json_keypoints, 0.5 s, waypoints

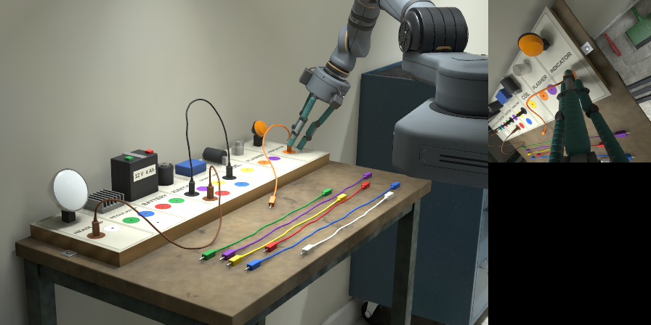R 578 -424 59, 44 16 -88, -7 -98 -21, 23. Base. Camera -179 1340 585, 44 -85 -29, -89 -46 1
{"arm": {"points": [525.1, -443.8, 164.8, 579.3, -403.7, 63.3, 576.5, -445.3, 54.3]}, "base": [0.0, 0.0, 0.000]}

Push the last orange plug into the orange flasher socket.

{"arm": {"points": [489.6, -456.9, 315.6, 543.6, -416.9, 214.0, 540.7, -458.4, 205.0]}, "base": [0.0, -0.1, 0.000]}
